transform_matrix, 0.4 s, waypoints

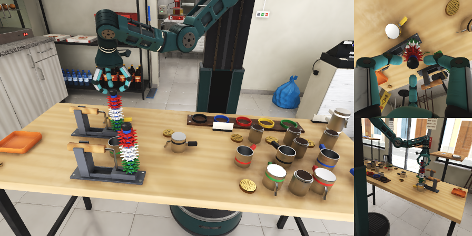R 295 -468 214, 0 -1 -100, 88 47 0, 51, tips 0 -34 140, 29 17 141, -30 17 141. Base. Camera 1001 -203 521, -86 -2 -51, -4 100 3
matrix: -0.470 0.883 0.005 0.295 0.883 0.470 -0.006 -0.468 -0.008 0.001 -1.000 0.214; gripper: 0.051; thumb: 0.000 -0.034 0.140; index: 0.029 0.017 0.141; middle: -0.030 0.017 0.141
base: 0.000 0.000 0.000

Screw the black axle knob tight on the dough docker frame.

matrix: -0.669 0.743 -0.001 0.293 0.743 0.669 -0.007 -0.456 -0.005 -0.006 -1.000 0.253; gripper: 0.103; thumb: 0.000 -0.061 0.153; index: 0.053 0.031 0.153; middle: -0.053 0.030 0.153
